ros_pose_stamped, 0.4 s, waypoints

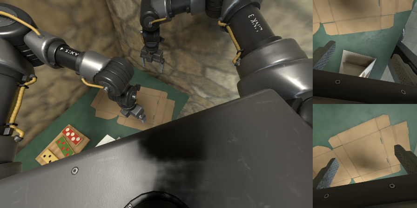R 575 -157 291, 0 0 -100, -67 -74 0, 110. L 319 26 268, 0 0 -100, -80 -59 0, 110. Base. Head -19 65. Camera 109 -20 780, 41 -14 -90, -33 -95 0
right_pose: {position: {x: 0.5747, y: -0.1572, z: 0.2910}, orientation: {x: -0.932, y: 0.362, z: 0.002, w: 0.001}}
right_gripper: {position: 0.1100}
left_pose: {position: {x: 0.3193, y: 0.0262, z: 0.2682}, orientation: {x: 0.893, y: -0.450, z: -0.001, w: 0.001}}
left_gripper: {position: 0.1100}
base: {forward: 0.0000, left: 0.0000, turn_left: 0.000}
head: {pan: -0.333, tilt: 1.127}

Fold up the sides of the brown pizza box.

right_pose: {position: {x: 0.5743, y: -0.1570, z: 0.1931}, orientation: {x: -0.932, y: 0.361, z: 0.001, w: 0.001}}
left_pose: {position: {x: 0.3195, y: 0.0261, z: 0.1707}, orientation: {x: 0.893, y: -0.450, z: -0.001, w: 0.001}}
